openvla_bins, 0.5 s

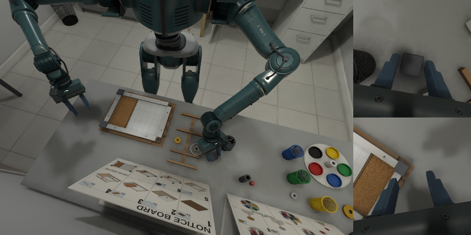R -401 -33 712, 20 74 65, -87 44 -23, 46. L 166 172 753, 20 75 63, -88 42 -22, 43. Base. Camera 775, 1 -45 -89

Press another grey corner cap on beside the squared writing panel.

128 128 128 128 128 128 106 128 129 131 128 128 128 6 128 128 128
